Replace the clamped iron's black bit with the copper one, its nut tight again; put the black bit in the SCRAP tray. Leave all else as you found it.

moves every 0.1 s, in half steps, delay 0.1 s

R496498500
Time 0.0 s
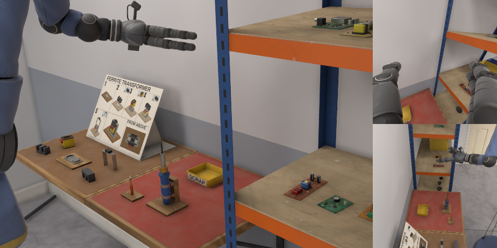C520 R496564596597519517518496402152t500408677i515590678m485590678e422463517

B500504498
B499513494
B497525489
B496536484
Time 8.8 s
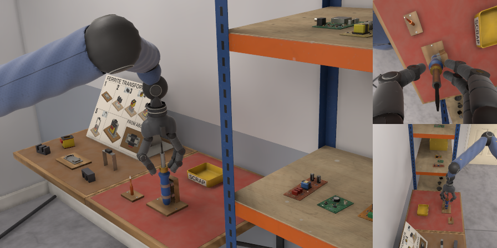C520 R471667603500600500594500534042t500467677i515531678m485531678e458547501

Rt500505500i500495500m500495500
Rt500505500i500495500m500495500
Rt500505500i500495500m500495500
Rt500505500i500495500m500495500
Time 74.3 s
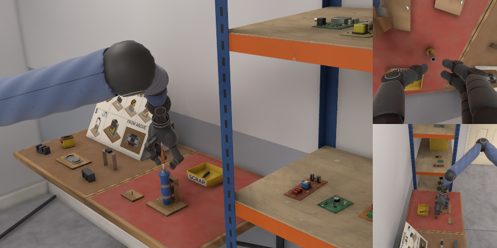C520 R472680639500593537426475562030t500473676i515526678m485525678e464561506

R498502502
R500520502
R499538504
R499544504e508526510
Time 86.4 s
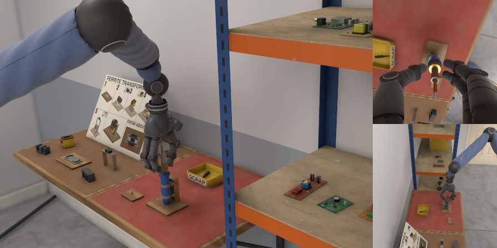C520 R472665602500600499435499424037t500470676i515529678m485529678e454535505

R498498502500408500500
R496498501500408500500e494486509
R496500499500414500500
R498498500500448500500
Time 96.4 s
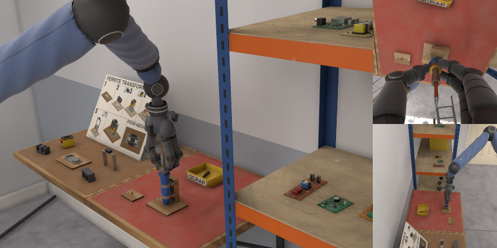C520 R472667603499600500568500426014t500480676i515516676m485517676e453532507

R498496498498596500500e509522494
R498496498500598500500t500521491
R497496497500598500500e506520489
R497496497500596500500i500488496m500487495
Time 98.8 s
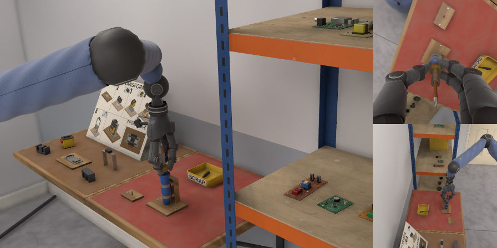C520 R472667602499600499550501587015t500479677i515516677m485517677e460553500

R499496504500596500500
R499496504500584500500
R499496504500548500500
hold
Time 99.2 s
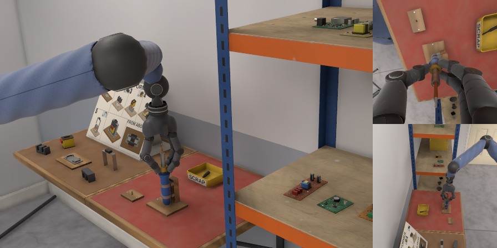C520 R472667602499600499592501539015t500479677i515517677m485518677e461556499

hold
R500496502500498498500t500513495i500495498e497488505
R500496502500494498500t500506498i500498499m500497499e494480507
R500496502500488500500t500499500i500501500m500501500e495480505
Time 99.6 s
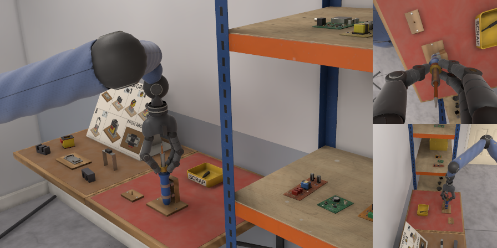C520 R472667602500600499592501538015t500479677i515517677m485518677e461555499

R500496502500478500500t500498500i500502500m500502500e495482505
R498498502500450500500t500498500i500503500m500503500
R498496502500422500500t500497499i500504500m500504500e496486501
R498496500500410500500t500495499i500506500m500506500
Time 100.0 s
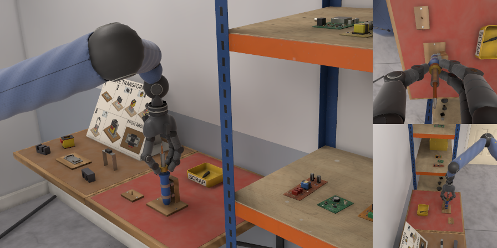C520 R472667602499600499582501557020t500476677i515519677m485519677e460551501

R498496502500406500500i500506501
R496498501500406500500t500498500m500504501e497490503
R498498502500404500500
R498496502500404500500e495484503
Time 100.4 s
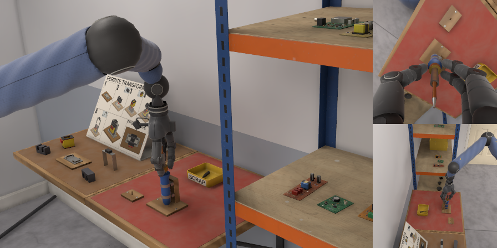C520 R472667602499600499516501599031t500472676i515525678m485526678e459547501

R498496500500404500500i500501500
R498496500500406498500
R498498502500408500500
R498498502500410500500
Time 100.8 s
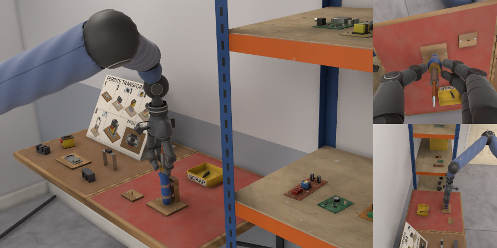C520 R472667602500600499446500584032t500472676i515526678m485526678e458544502

R498496502500410500500
R496496501500408500500
R496496501500406500500e498490502
R498496500500404500500
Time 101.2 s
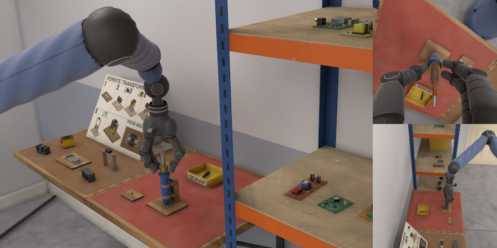C520 R472667602499600499404499529032t500472676i515526678m485526678e457543503

R498498500500404500500e495488503
R498498502500404498500
R498496502500404498500e495486505
R496496499500404500500
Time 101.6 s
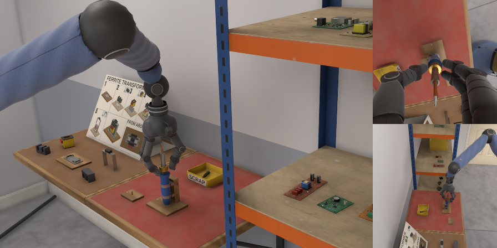C520 R472667602500600499410499456032t500472676i515526678m485526678e456539504

R496496501500406500500e495486505
R498498500500406500500
R498496502500404500500e494486507
R498498502500404500500
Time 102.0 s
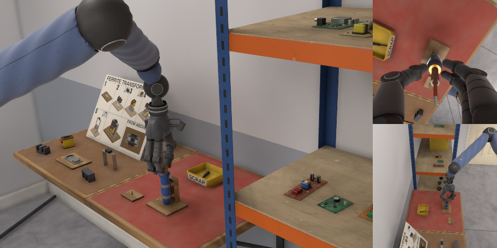C520 R472667602500600499454499411032t500472676i515526678m485526678e455536506

R498496502500404500500e494484507
R496496499500404500500
R496496499500404500500e494484507
R498498500500406500500
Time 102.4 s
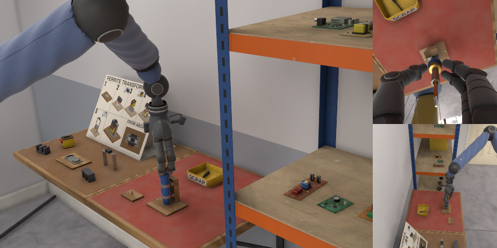C520 R472667602499600499535499406032t500472676i515526678m485526678e453531508

R498496502500404500500e494484511
R498498502500404500500
R498496502500406500500e492482510
R498496500500410500500
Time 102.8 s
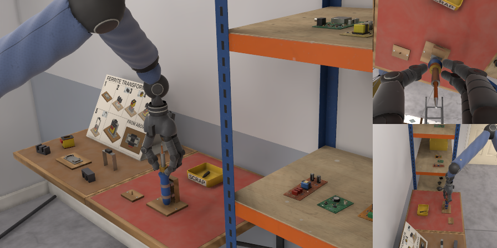C520 R472667602499600499589500454032t500472676i515526678m485526678e451527510

R498496502500440500500
hold
hold
hold
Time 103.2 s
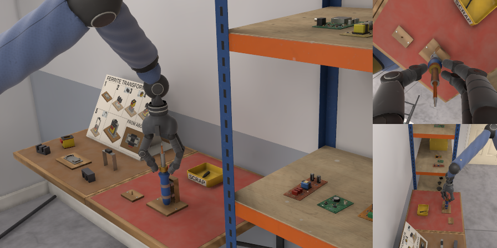C520 R472667602500600499599500488032t500472676i515526678m485526678e450524512

R496496501500502500500t500504500i500495500m500495500
R496496501500504500500e509518486
R498496500500504500500t500504500i500495500m500495500e514530483
R498498500500504500500t500504500i500495500m500495500e514528484
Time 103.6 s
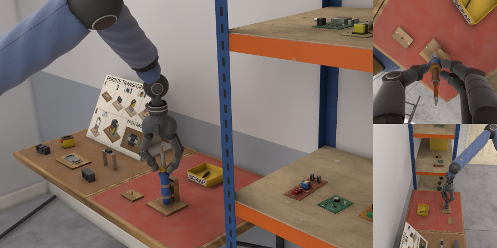C520 R472666602499600499599501486025t500475676i515522678m485522678e450525511

R498496502500506500500t500504500e513528488
R498496502500508500500t500502499i500499499m500498499e511524488
R498498500500512498500t500510496i500493497m500492497e508518491
R498498502500522498500t500516493i500489495m500488495
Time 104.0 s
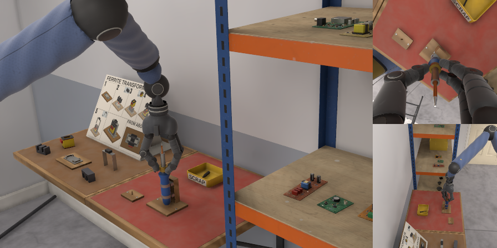C520 R472666602499600499598501481019t500477676i515519677m485518678e452530508

R498498502500550500500t500520492i500486495m500486495
R498496502500580500500t500524489i500483493m500484493e508520493
R498496502500594500500
R498496500500596500500t500524489i500483493m500484493e508520491
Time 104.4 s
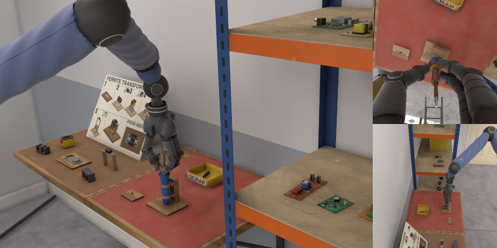C520 R472667602500600499580500440014t500480675i515516676m485515677e454533506

R498496500500596500500t500523490i500483494
R498496500498596500500
R498496500500594500500e506518493
R498496500500594500500t500522490i500484494m500485494
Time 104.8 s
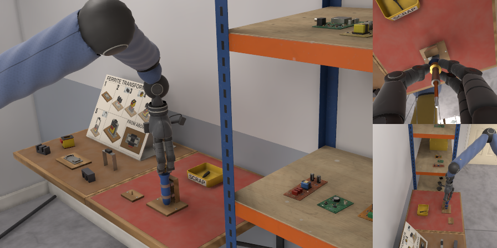C520 R472667603499600499518499402014t500480675i515516677m485515676e455538505

R498496500500596500500t500521491i500485494m500486495
R496496499498596500500e508520493
R496496499498596500500
R496496499500594500500t500521492i500486495m500487495e505518495
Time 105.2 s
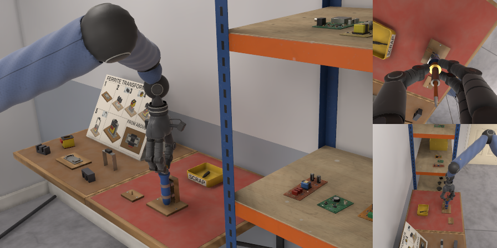C520 R472667602499600499448499415014t500479676i515516677m485515677e457541503

R496496499500594500500t500519492i500487495m500488495
R496496499500596500500
R496496499500596500500t500518493i500489496m500489496e507520497
R494496499500594500500m500490496
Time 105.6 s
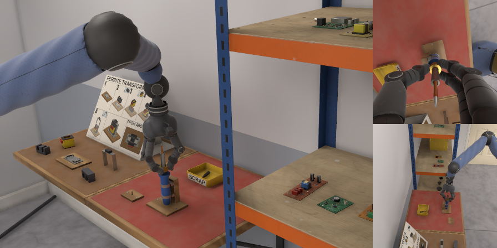C520 R472667602500600500404500472014t500479676i515516677m485515677e458545502

R494496501500594500500t500517493e505514497
R494498501500596502500i500490496m500491496
R494496501500596502500t500516493
R494496501500594500500e504516499
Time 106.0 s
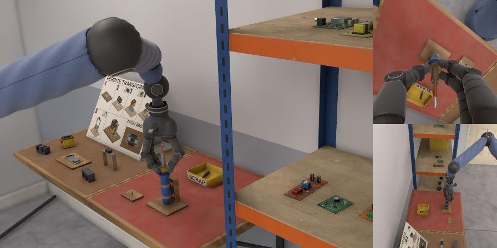C520 R472667602499600500410500544014t500479676i515516677m485515677e459548501

R494498501498594500500
R493496503500596500500e504516499
R495496503500596500500t500518493i500489496m500490496
R496496501500594500500t500519492m500489496e505516497
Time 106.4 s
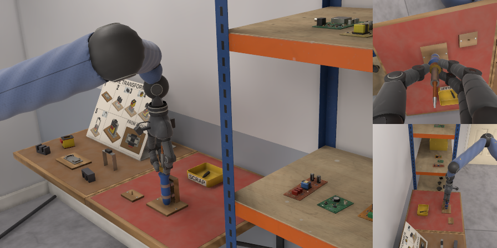C520 R472667602500600499463501593014t500479676i515516677m485515677e460551500

R495496503500594500500
R495496503500594500500e505516495
R495496503502594500500
R495496503500596500500t500517493m500489496e503514495
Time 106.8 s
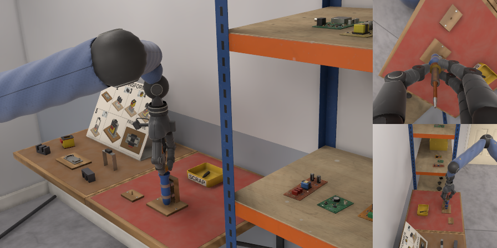C520 R472667602500600499534501594014t500479676i515516677m485515677e460554500

R495496503500596500500
R497496503500594500500e503514497
R497496503500582500500
R497496503500546500500
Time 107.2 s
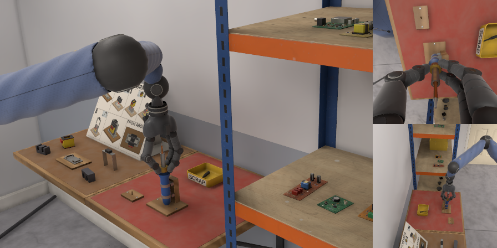C520 R472667602499600499584501555014t500479676i515516677m485515677e461556499

R497496503500514500500
hold
Rt500516494i500489496m500490496
Rt500510496i500493497m500493497
R498496502500496500500t500502499i500498499m500498499e498490500
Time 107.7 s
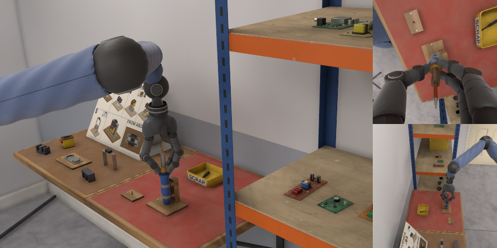C520 R472667602499600499593501536014t500479676i515516677m485516677e461557499

R498496502500490500500t500499500i500501500m500501500e495480503
R497496503500486500500t500498500i500502500m500502500e495480503
R498498502500474500500t500497500i500503500m500504500e495484503
R498496502500442498500t500495500i500507500m500507500
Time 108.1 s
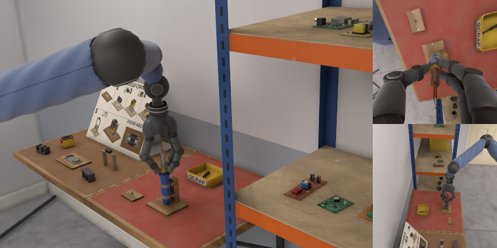C520 R472667602499600499590501544019t500476676i515518677m485518677e460553500

R496496501500416500500t500495500i500507500m500509500e496490499
R498498500500406500500t500498501i500506501m500506501
R498498500500406500500e497488497
R498496502500406500500
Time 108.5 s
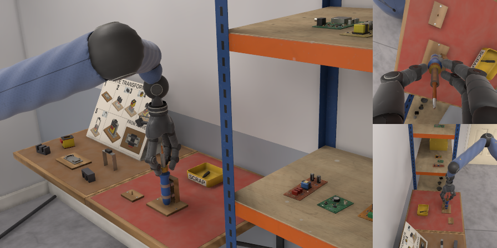C520 R472667602500600499547501588031t500472677i515525678m485526678e459550501

R498496502500406500500e497490503
R496498499500406500500
R498496502500406500500e497490503
R498496502500408500500
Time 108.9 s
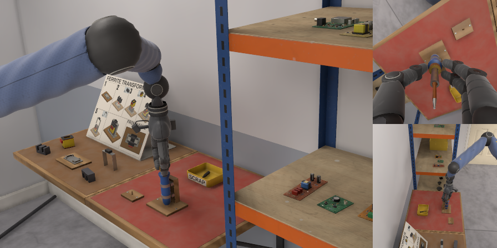C520 R472667602499600499476501597031t500472677i515526678m485526678e459547501

R498496502500412500500e497488503
R498498500500414500500e500500498
R498496500500410498500
R498498500500408500500
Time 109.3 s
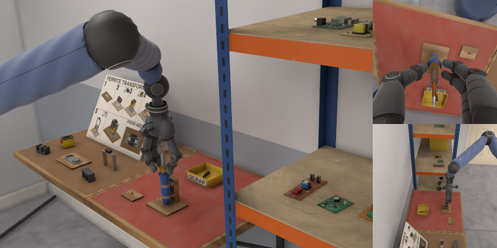C520 R472667602499600499425500566031t500472677i515526678m485526678e458545502

R496496501500408500500
R496498501500406500500e495488503
R498496502500406500500
R498496502500406500500e496488507
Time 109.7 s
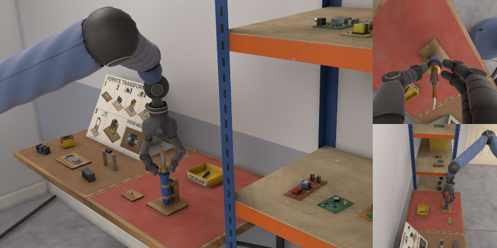C520 R472667602499600499400499491031t500472677i515526678m485526678e457543503

R498498500500406500500
R498496502500406498500e495486503
R496496501500406498500
R496496501500406500500e495486505
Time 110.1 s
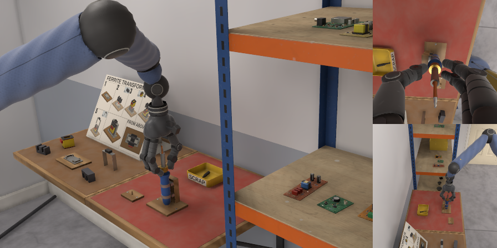C520 R472667602500600499431499427031t500472677i515526678m485526678e456539504

R498498500500406500500
R498496500500406500500e495488505
R498496502500406500500
R498498502500408500500e496488507
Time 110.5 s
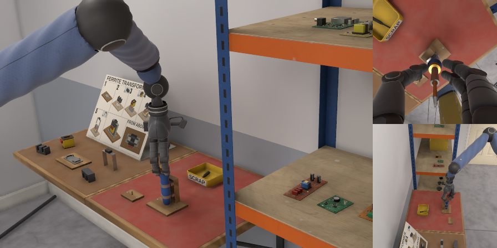C520 R472667602500600499497499400031t500472677i515526678m485526678e454535506

R498498502500408500500
R498496502500406500500e494484507
R496496499500406500500
R496496499500424500500e495486505
